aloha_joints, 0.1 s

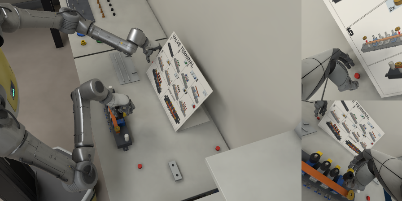R joints 29 23 -61 119 0 -102 67, 516 -62 125, -1 -11 -99, 100 -1 -1, 35, tips 14 24 134, 26 75 136, 7 75 135, -11 47 60. L joints 49 36 -65 60 30 -48 68, 803 305 42, 1 0 -100, -97 -26 -1, 49, tips 13 -18 134, 26 -83 135, 7 -84 136, -11 -44 71. Torso joints 840. Base. Camera 380 -796 1221, 21 56 -80, 95 -32 2
[0.861, 0.625, -1.136, 1.054, 0.518, -0.842, 1.185, 0.48, 0.013, -0.018, 0.134, 0.026, -0.083, 0.135, 0.007, -0.084, 0.136, -0.011, -0.044, 0.071, 0.499, 0.405, -1.061, 2.082, -0.008, -1.786, 1.177, 0.34, 0.014, 0.024, 0.134, 0.026, 0.075, 0.136, 0.007, 0.075, 0.135, -0.011, 0.047, 0.060, 0.840, 0.000, 0.000, 0.000]

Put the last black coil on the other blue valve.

[0.861, 0.625, -1.136, 1.054, 0.518, -0.842, 1.185, 0.46, 0.014, -0.019, 0.134, 0.026, -0.082, 0.135, 0.007, -0.082, 0.135, -0.011, -0.044, 0.071, 0.497, 0.406, -1.063, 2.084, -0.014, -1.783, 1.179, 0.20, 0.012, 0.038, 0.131, 0.025, 0.067, 0.134, 0.007, 0.070, 0.133, -0.011, 0.046, 0.060, 0.840, 0.000, 0.000, 0.000]
